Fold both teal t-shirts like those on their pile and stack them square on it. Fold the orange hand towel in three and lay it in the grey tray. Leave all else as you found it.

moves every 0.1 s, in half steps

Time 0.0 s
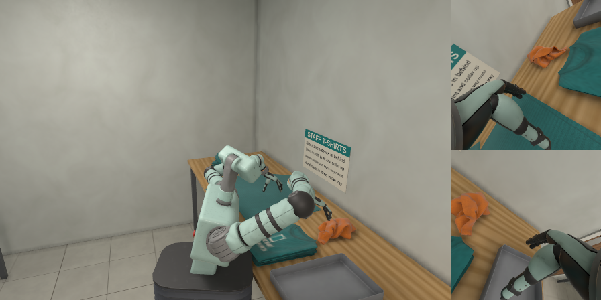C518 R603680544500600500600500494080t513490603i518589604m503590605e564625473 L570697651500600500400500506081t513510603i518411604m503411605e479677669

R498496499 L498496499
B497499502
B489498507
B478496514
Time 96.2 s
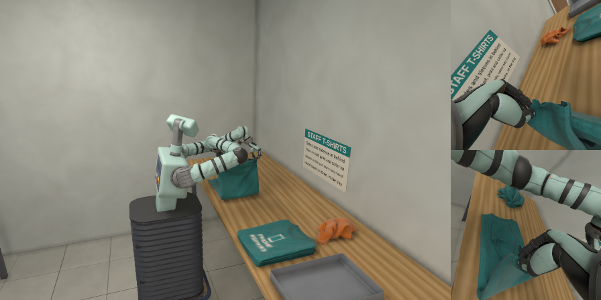C518 R490677720500600499546501589000t513536602i518548605m504546604e520636633 L552677739500600500405500531000t515466602i518453605m503454604e474665777

B500558500
B500555500
B499549500
B499540500
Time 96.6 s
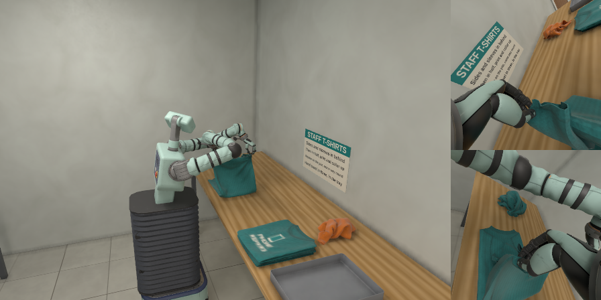C518 R483677742500600499547501588000t513536602i518548605m504546604e513636655 L545677761500600500405500531000t515466602i518453605m503454604e467665800

R498496492 B500528500
B500515500
hold
hold
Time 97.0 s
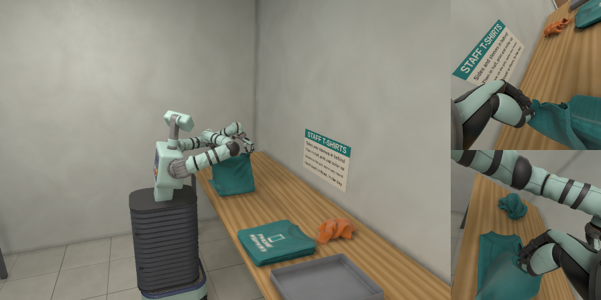C518 R481677747500600500547500588000t513536602i518548605m504546604e510637662 L544677766500600500405500531000t515466602i518453605m503454604e465665807

hold
hold
hold
hold
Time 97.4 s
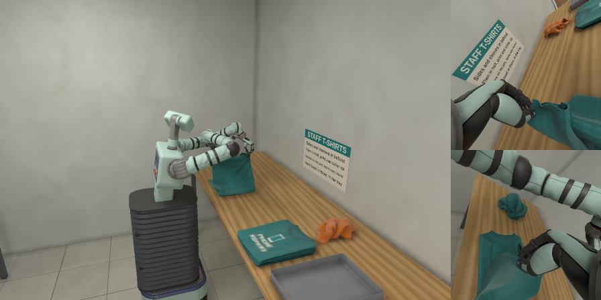C518 R481677747500600499547501589000t513536602i518548605m504546604e510636663 L543677766500600500405500531000t515466602i518453605m503454604e465665807

hold
hold
hold
hold
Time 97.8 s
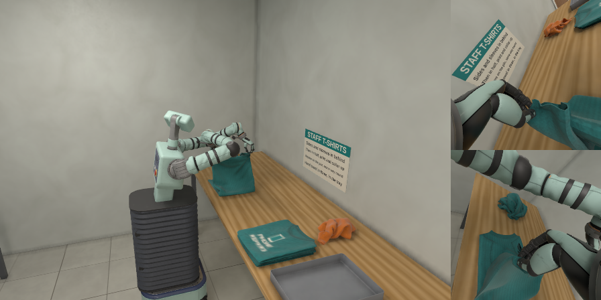C518 R481677746500600500547500588000t513536602i518548605m504546604e510636663 L544677766500600501405500531000t515466602i518453605m503454604e465665807

hold
hold
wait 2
R498498499 L498498501
R494504510 L494502510
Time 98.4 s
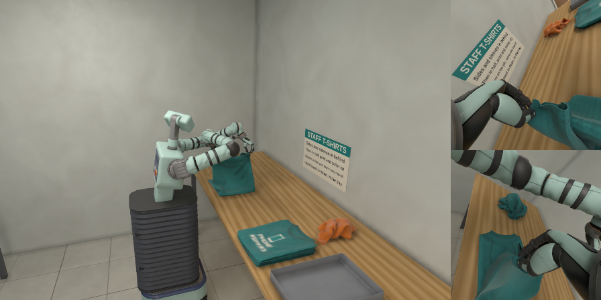C518 R481677747500600500547500589000t513536602i518548605m504546604e510637663 L544677766500600501405500531000t515466602i518453605m503454604e465665807

R490510524500498500500 L489508522
R485518535500496500500 L485518537
R481526545502494499500 L482526547500498500500
R482532548502494499500 L480530549
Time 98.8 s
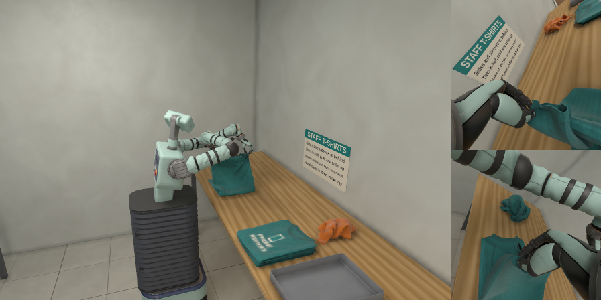C518 R479682754500600500544501590000t513536602i518548605m504546604e509640671 L541682774500600500405500530000t515466602i518453605m503454604e460669813

R484534546502494499500 L482534547
R485538542502494499500 L483536542
R486540539502494499500 L484540540
R485542537 L485542535
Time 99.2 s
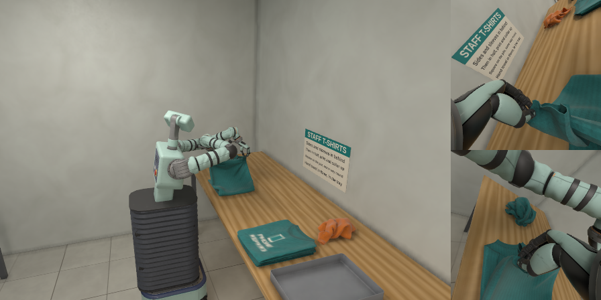C518 R475691765500600500540500592000t513536602i518548605m504546604e507647681 L537691784500600500405500530000t515466602i518453605m503454604e453675818

R487546535502496499500 L485544535
R488548532502494499500 L484548533
R490550530502494499500 L486548531
R489552528502496499500 L489550526
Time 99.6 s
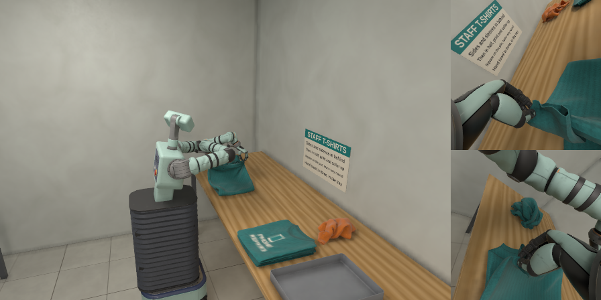C518 R473702773500600500537500593000t513537602i518547605m504546604e505655688 L534702792500600500405500530000t515466602i518453605m503454604e446681822

R489552526502496499500 L488552524
R488552524500496500500 L488552524
R489554522500496500500 L488552524
R491554521502496499500 L489554522
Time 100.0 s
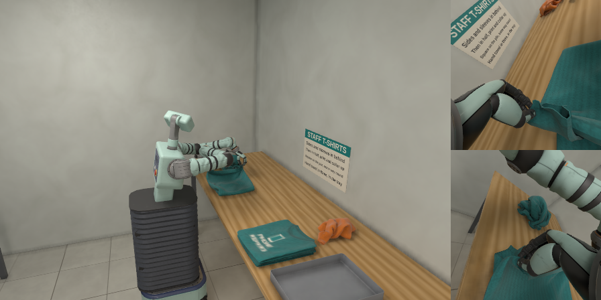C518 R471715779500600499534501594000t513537602i518547605m504546604e501664693 L532715798500600500405500530000t515466602i518453605m503454604e441688823

R491554519502496499500 L491554519
R492554517502496499500 L490554517
R494554516502496499500 L492554515e489536491
R495542512 L494542510
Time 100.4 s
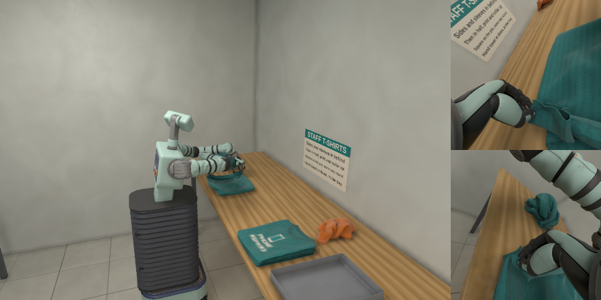C518 R469728784500600500531500595000t513537602i518547605m504546604e498674696 L530728803500600500405500530000t515466602i518453605m503453604e437694822

R495526505500498500500 L495524505
R498510501 L496508501
L498500499
hold
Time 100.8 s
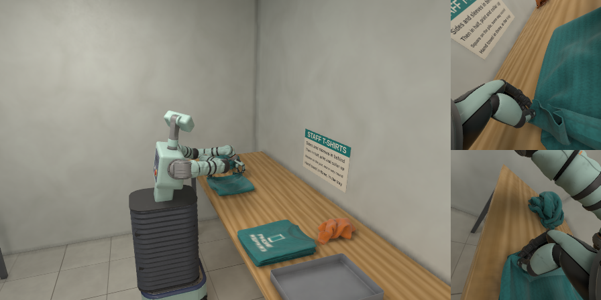C518 R469732785500600500530500595000t513537602i518547605m504546604e497676697 L530732804500600500405500530000t514466602i518453605m503453604e436696822

hold
hold
R501482489 L501482489
R505464480502502499500 L505464480
R510448468502504501500 L508448469
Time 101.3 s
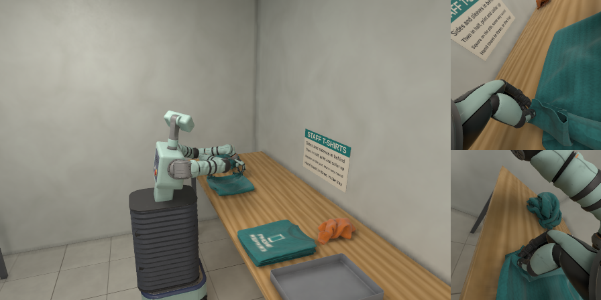C518 R470728783500600500530499595000t513537602i518547605m504546604e499674695 L530728802500600501405500530000t515466602i518453605m503454604e438695822

R512438459501506502500 L510438460498500501500
R513434457498506501500 L511432456
R514434455 L510432454
R516436452500504500500 L512434453
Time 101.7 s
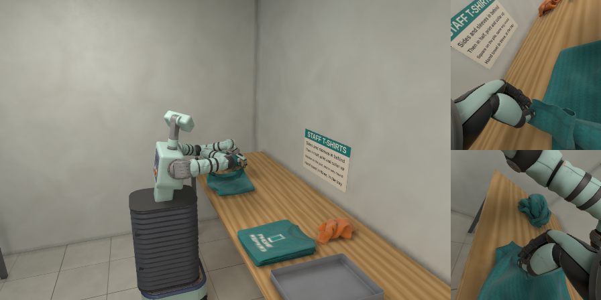C518 R473715774500600501534499594000t513537602i518547605m504546604e505665688 L533715793500600500405500530000t515466602i518453605m503454604e443689821

R515438450500506500500 L513436451
R517438450498506501500 L513440449
R517438448498504501500 L512440447
R517440448498504501500 L512440447
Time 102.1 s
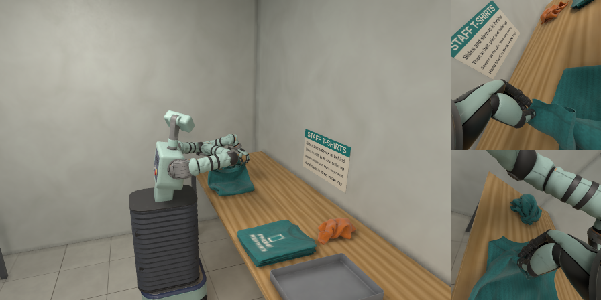C518 R477702763500600501537499593000t513537602i518547605m504546604e510655678 L536702782500600500405500530000t515466602i518453605m503454604e451682818

R518444445498504501500 L514442444
R517446443498504501500 L513444442
R519448441498506501500 L515446440
R520450438 L516450437
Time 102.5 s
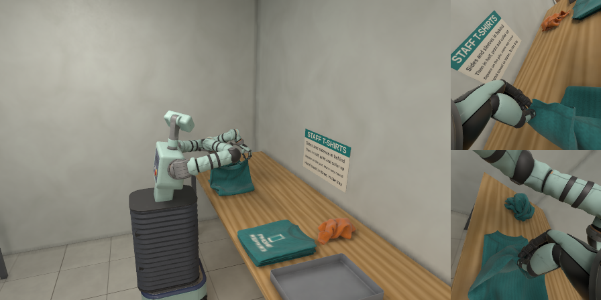C518 R482690751500600501541499591000t513537602i518547605m504546604e512646666 L540690770500600500405500530000t515466602i518453605m503454604e460674812

R522454436500504500500 L515454436
R521458434500504500500 L517458433
R521460434498504501500e501484427 L517460433
R521462432498504501500e497490428 L517462433
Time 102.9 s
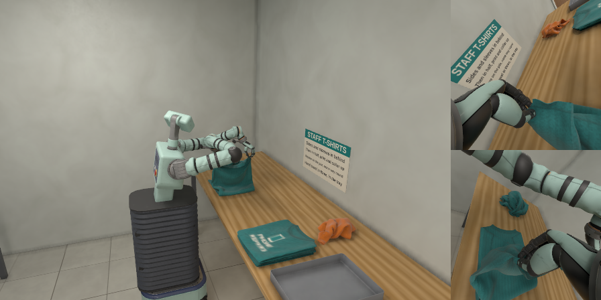C518 R487681737500600501543499590000t513537602i518547605m504546604e513641650 L544681756499600500405499530000t515466602i518453605m503454604e468667803

R521464432498504501500 L516464431
R521468434498504501500 L517468433
R519480441 L515480442
R509518466 L505518467
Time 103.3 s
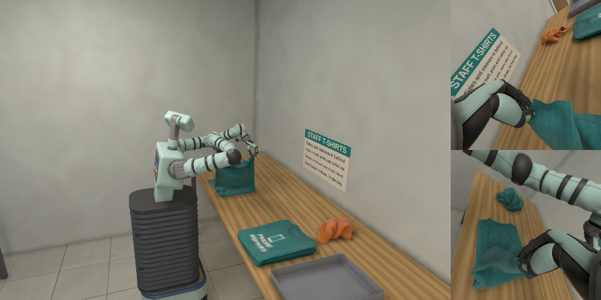C518 R492676723500600501546499589000t513537602i518547605m504546604e511639634 L549675741499600500405499530000t515466602i518453605m503454604e475661792

R501554498 L497554497
R493566527 L490566524
R487562543498498499500 L485562542
R483554550499496498500 L481554553e473550537
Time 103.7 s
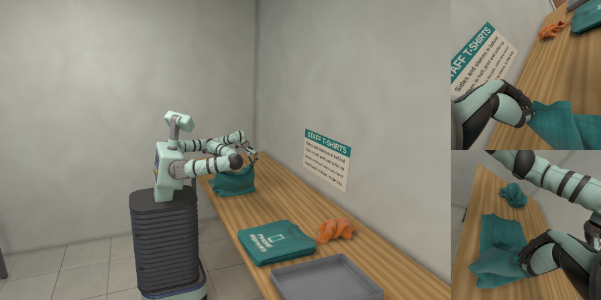C518 R491689726499600500545500589000t513537602i518547605m504546604e514647639 L548689744500600500405500530000t515466602i518453605m503454604e472670796

R480548555502496499500 L478548556
R480546555502496499500 L478546554
R480548555500494500500 L480548553
R482550555500494500500e501556558 L481550553
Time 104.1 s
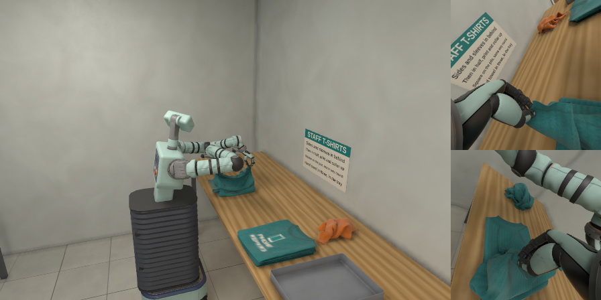C518 R487700739499600500542501591000t513537602i518547605m504546604e515655653 L543700757500600500405500530000t515466602i518453605m503454604e464679805

R484552554502496499500 L481552553
R483550552502496499500 L481550551
R481550553502494499500 L481548551
R481548553502494499500 L480548553
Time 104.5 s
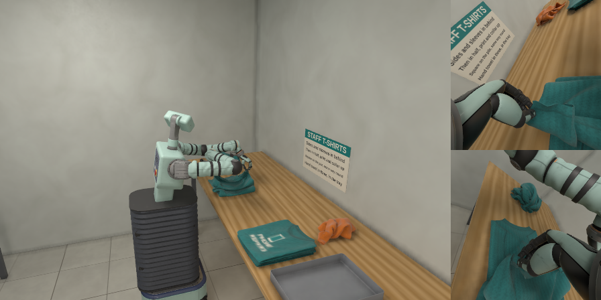C518 R484713751499600500538501593000t513537602i518547605m504546604e514667665 L539712769500600499405500530000t515466602i518453605m503454604e456687812

R482548555502494499500 L480548553
R480546555502494499500 L481548553
R480544555502494499500 L482546555
R483544557502494499500 L481544557
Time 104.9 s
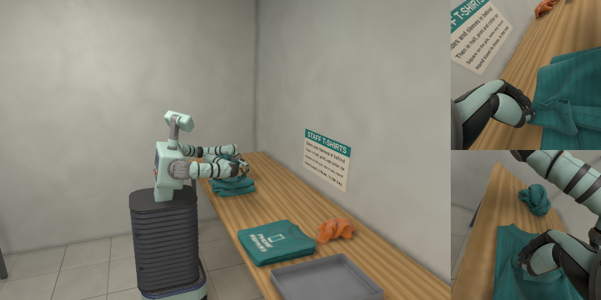C518 R480724764499600499534501594000t513537602i518547605m504546604e509675677 L535724781500600499405500530000t515466602i518453605m503454604e447692817

R482542555502494499500 L480542555
R485530542502496499500 L484530540
R489518526 L490516525
R495506512502498499500 L494506510
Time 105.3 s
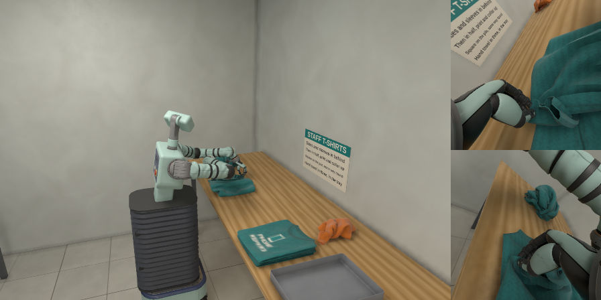C518 R476731773499600499531501595000t513537602i518547605m504546604e504681685 L532731791500600499405500530000t514466602i518453605m503454604e441695820

L498500501
R499496498502500499500
hold
L498496499
hold
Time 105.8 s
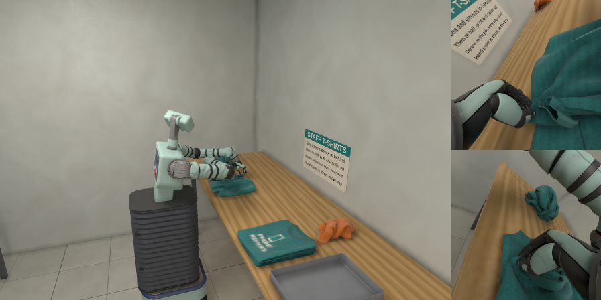C518 R476732774500600500530500595000t513537602i518547605m504546604e503681685 L532732792500600499405500530000t514466602i518453605m503454604e440695820

hold
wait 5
R500486492 L500486492
R500472484 L502472485
R502458477 L504456476
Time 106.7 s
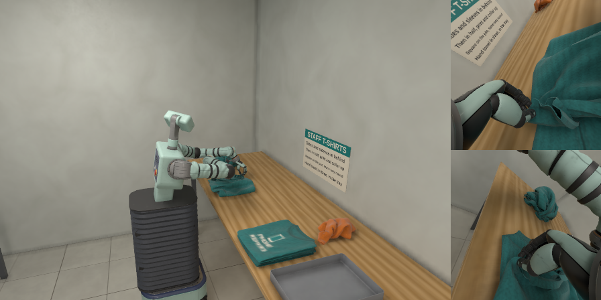C518 R476729773500600500530500595000t513537602i518547605m504546604e505680684 L532729790500600500405500530000t514466602i518453605m503454604e441694820

R505448472500502500500 L505446472502500499500
R505442472500504500500 L505440474
R504440476 L506438476
R502440479500502500500 L504438478
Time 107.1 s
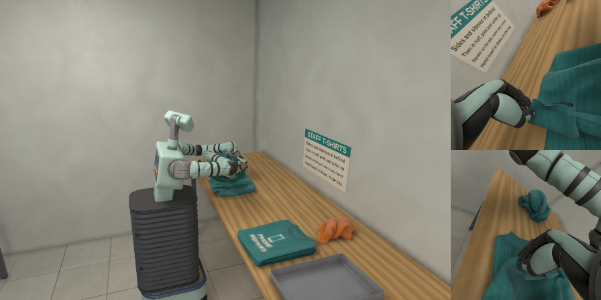C518 R478717767500600501532499595000t513537602i518547605m504546604e508672680 L534717785500600500405500530000t514466602i518453605m503454604e446688820

R503440481 L503440481
R503438482498502501500 L503438482
R502440485498504501500 L502440485
R500452492 L500452492
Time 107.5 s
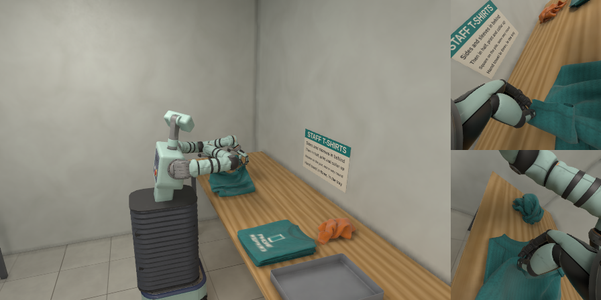C518 R479704764500600500534500594000t513537602i518547605m504546604e510662678 L535704782500600500405500530000t514466602i518453605m503454604e449681820

R496470501 L496468501
R493500519 L493500519
R489528534500498500500 L489528534
R486542539 L486540541
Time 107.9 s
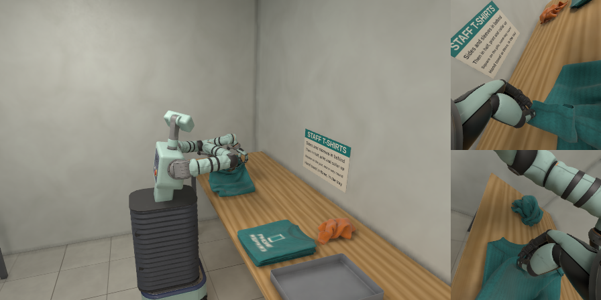C518 R478704768500600500534500594000t513537602i518547605m504546604e508662682 L534704786500600500405500530000t514466602i518453605m503454604e447681821

R486542539502496499500 L485542537
R487544535 L486544533e476532504
R487548528502498499500 L488546530
R490550525 L490548525
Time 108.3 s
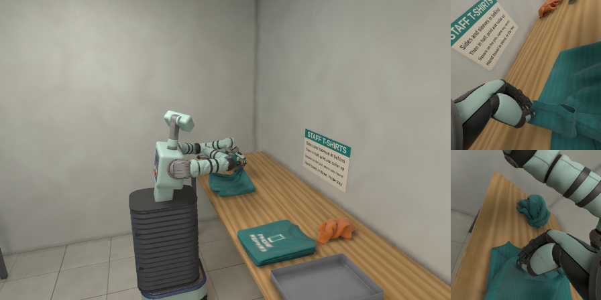C518 R475715776500600500532500595000t513537602i518547605m504546604e504669689 L531715794500600500405500530000t514466602i518453605m503454604e441687823

R492552523502498499500 L490550524
R491552521 L491552521
R492552517 L492550517
R494540510 L495538512
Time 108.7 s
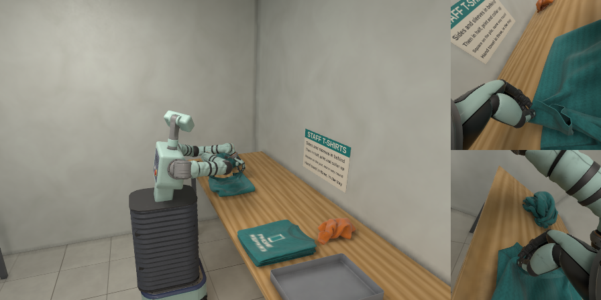C518 R473727781500600500531500595000t513537602i518547605m504546604e500678692 L529727799500600500405500530000t514466602i518453605m503453604e437693823

R495524505 L495526505
R496510501
L498500499
hold
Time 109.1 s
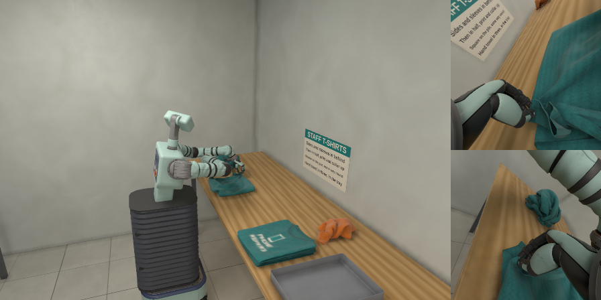C518 R473731783500600500531500595000t513537602i518547605m504546604e499680693 L529731800500600500405500530000t514466602i518453605m503453604e436694823

R499496498500498500500
hold
hold
hold
R498498499 L499498498
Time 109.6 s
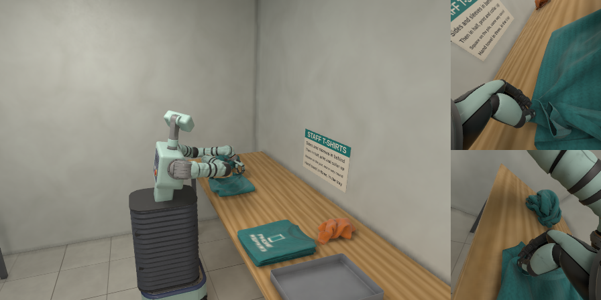C518 R473731783500600500530500595000t513537602i518547605m504546604e499680693 L529731800500600500405500530000t514466602i518453605m503453604e436694823

R498500501499500498500t501508497i499492497m500498499 L499500498t500490497i499508497m500502499
R498502501t500496501i500501500m500505501 L498502501t499502500i500499499m500496500
R498502501t500492502i500503500 L498502501t498506502i500495501m500495501
R498502499t500485502i500510500m500511501 L498500501t498514502i500489501m500489501
